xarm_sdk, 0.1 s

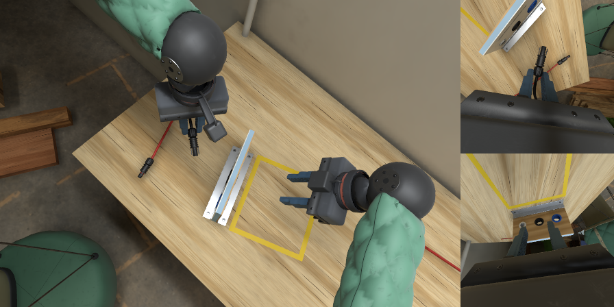R 830 78 151, -43 31 -85, -58 -82 -1, 40. L 657 231 195, -1 -5 -100, -100 2 1, 17. Camera 605 -6 717, 20 30 -93, 96 -24 13
right.set_servo_cartesian([830.1, 78.2, 151.3, -179.6, 32.1, -35.1])
right.set_gripper_position(309)
left.set_servo_cartesian([657.1, 230.8, 195.4, 179.6, -3.0, -91.3])
left.set_gripper_position(129)

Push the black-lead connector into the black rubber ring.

right.set_servo_cartesian([830.1, 78.5, 151.0, -179.6, 32.0, -35.2])
left.set_servo_cartesian([655.9, 228.6, 181.8, 179.6, -4.8, -83.3])
left.set_gripper_position(3)
